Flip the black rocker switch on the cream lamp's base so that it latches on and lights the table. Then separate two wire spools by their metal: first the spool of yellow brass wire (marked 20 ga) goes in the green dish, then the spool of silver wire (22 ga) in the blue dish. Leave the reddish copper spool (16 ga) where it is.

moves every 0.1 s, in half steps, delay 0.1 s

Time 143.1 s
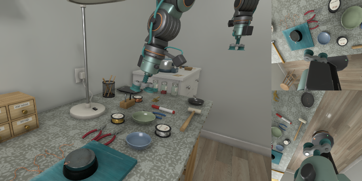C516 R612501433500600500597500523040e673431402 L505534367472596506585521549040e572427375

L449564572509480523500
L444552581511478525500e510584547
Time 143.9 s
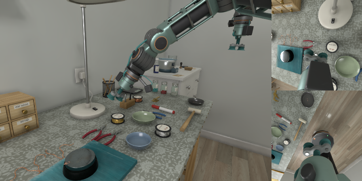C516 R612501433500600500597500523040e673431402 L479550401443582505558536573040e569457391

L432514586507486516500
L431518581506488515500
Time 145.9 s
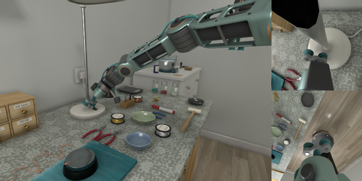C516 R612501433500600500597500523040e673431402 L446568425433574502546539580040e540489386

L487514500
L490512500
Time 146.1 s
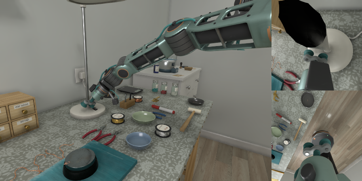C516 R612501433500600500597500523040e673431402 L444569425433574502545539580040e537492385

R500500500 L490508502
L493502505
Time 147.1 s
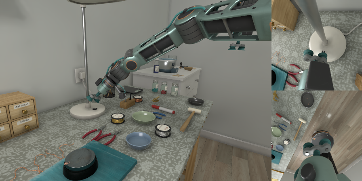C516 R612501433500600500597500523040e673431401 L452561424433574503546538580040e545482389

hold
hold
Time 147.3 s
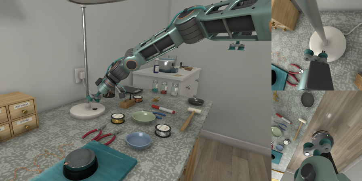C516 R612501433500600500597500523040e673431401 L452561424433574503546538580040e546482389

L511486496501500496500
L520476491500498490500
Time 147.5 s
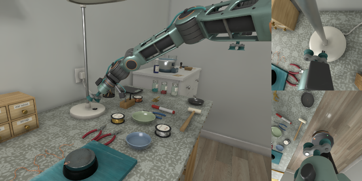C516 R612501433500600500597500523040e673431401 L452561424433575502546538580040e546482389

L533474485500496482500
L539482481500494474500
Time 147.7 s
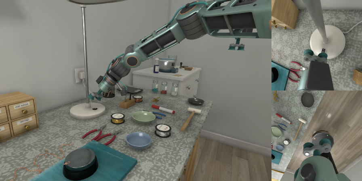C516 R612501433500600500597500523040e673431401 L454558423437577502547536581040e547478389

L540488476500494469500
L540494473500494466500
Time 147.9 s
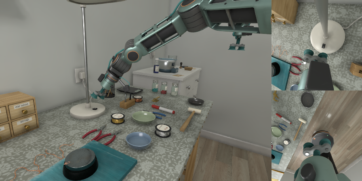C516 R612501433500600500597500523040e673431401 L459557421444583501548531582040e547473389

L539496475501494464500
L539498475501494464500
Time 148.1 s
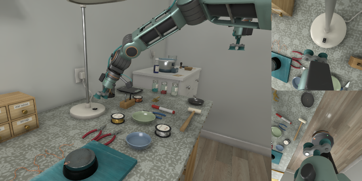C516 R612501433500600500597500523040e673431401 L463556418455589500550525583040e545468387

L537498474501494464500
L539500475499494463500
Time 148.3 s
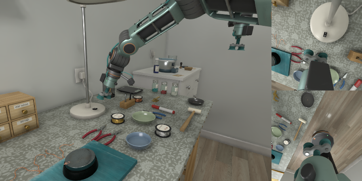C516 R612501433500600500597500523040e673431401 L467556416466594500551518584040e542463385

L539504475500494466500
L536508475500494469500
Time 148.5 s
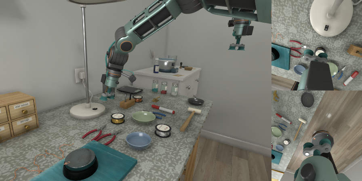C516 R612501433500600500597500523040e673431401 L471556413479598500551511585040e538460382

L533512478500496472500e471496481
L528518482501496477500
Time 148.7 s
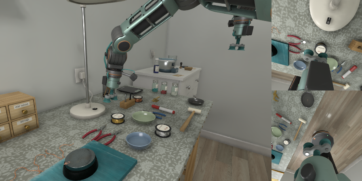C516 R612501433500600500597500523040e673431401 L475557411489599500550506586040e535458379

L520524485500498484500
L512528492500498490500
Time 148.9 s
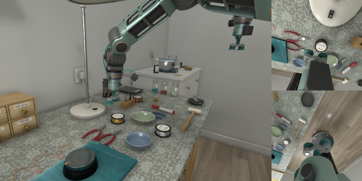C516 R612501433500600500597500523040e673431401 L478559409496600500550502587040e533459378

L505526497
L501520498500500497500
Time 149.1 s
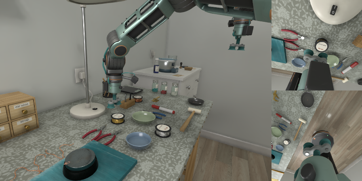C516 R612501433500600500597500523040e673431401 L479562409499600500549500587040e531460377

L500512500
L500506500
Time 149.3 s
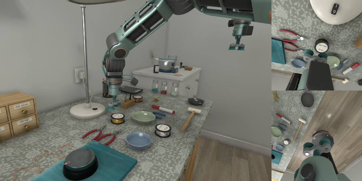C516 R612501433500600500597500523040e673431401 L479564408500600500550500587040e530462377

hold
hold
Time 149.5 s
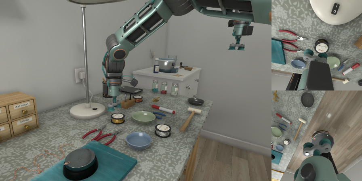C516 R612501433500600500597500523040e673431401 L479565408500600500550500587040e530463377

hold
L500514500
L498528499
L498538499
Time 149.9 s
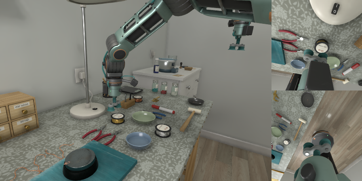C516 R612501433500600500597500523040e673431401 L479566409500600500550500587040e529463377

L500538497500500500460
L501532498
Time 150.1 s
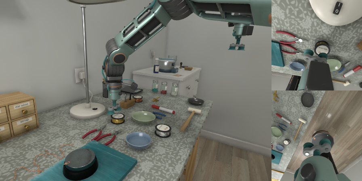C516 R612501433500600500597500523040e673431401 L479570408500600500550500587040e529466378

L501526498
L500522500
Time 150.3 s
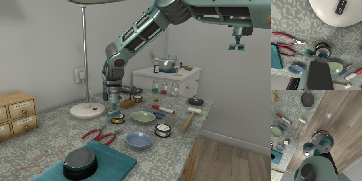C516 R612501433500600500597500523040e673431401 L479573408500600500550500587040e528469378

L500520500
hold
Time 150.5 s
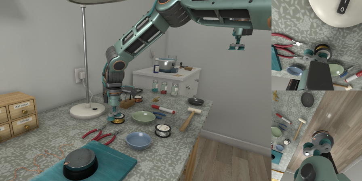C516 R612501433500600500597500523040e673431401 L479576408500600500550500587000e527471378

hold
hold
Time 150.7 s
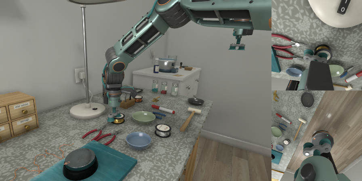C516 R612500433500600500597500523040e673431402 L479576408501600501550499587000e527472377

L500488500
L503466500
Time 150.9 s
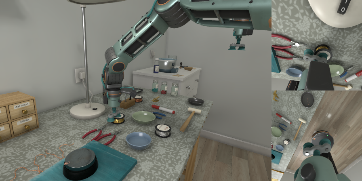C516 R612501433500600500597500523040e673431402 L479576408501600502550498587000e527471377

L509436502
L522420502
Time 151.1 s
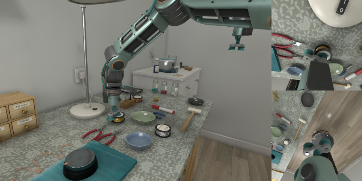C516 R612501433500600500597500523040e673431401 L479573408501600502550498587000e527469377

L548422508
L572436513
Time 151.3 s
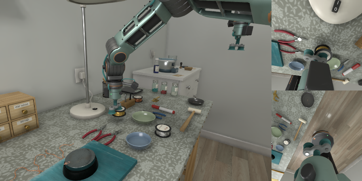C516 R612501433500600500597500523040e673431401 L481566409501600502550497587000e530462377

L590460517e582450526
L594482518e581468528
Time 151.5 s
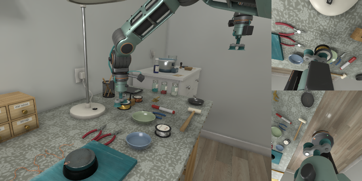C516 R612501433500600500597500523040e673431401 L488559410501600502550497587000e536454378

L584500515
L569508510
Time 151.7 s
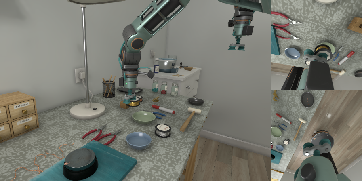C516 R612501433500600500597500523040e673431402 L498556412501600502550498587000e544450381

L546518507
L529526503
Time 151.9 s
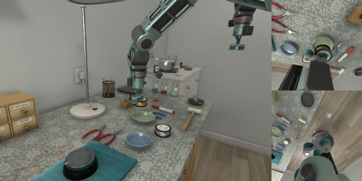C516 R612501433500600500597500523040e673431402 L505557413501600502550498587000e549449382

L512526502495500503500
L504520501493500505500
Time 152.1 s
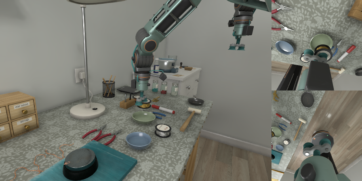C516 R612501433500600500597500523040e673431402 L508560414501600502550498587000e551450384

L502512501
hold
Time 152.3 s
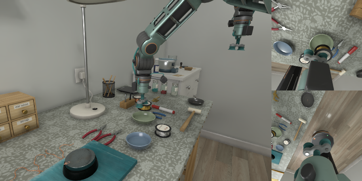C516 R612501433500600500597500523040e673431402 L509562414500600501550499587000e551452384

L501502498495500503500
hold
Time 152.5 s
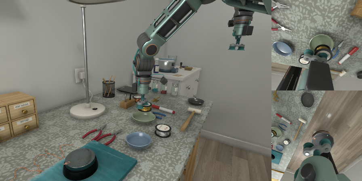C516 R612501433500600500597500523040e673431402 L509563414500600501550499587000e551452385

hold
hold
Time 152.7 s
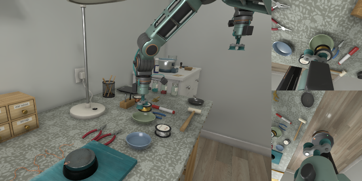C516 R612501433500600500597500523040e673431402 L509563414500600501550500587000e551452385

L498516496
L497532495
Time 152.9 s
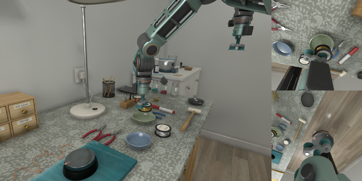C516 R612501433500600500597500523040e673431402 L509563414500600501550500587000e551452385

L497542495
L498542496
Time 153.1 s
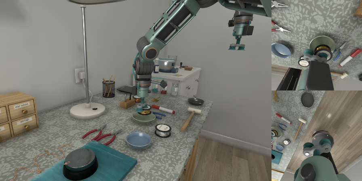C516 R612501433500600500597500523040e674431402 L509567413500600501550500587000e550455385

L500534497495500503500
L501524498
